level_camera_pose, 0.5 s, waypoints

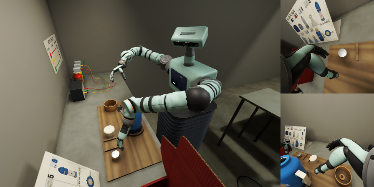R -148 399 800, 25 67 -70, -94 -1 -34, 73, tips 12 -4 105, 18 82 105, 4 82 105. L -77 568 421, 7 98 17, 40 -18 90, 60, tips 13 -3 105, 18 -76 105, 3 -76 105. Base. Camera 707, 0 54 84, 100 -1 0
R463600450525567430406499466073t500500500i500500500m500500500 L481642355507598517540482590060t500500500i500500500m500500500 B500500500

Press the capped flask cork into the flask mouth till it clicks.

Rt500499500m500501500 L467655352500600501508499600061i500500501m500499500
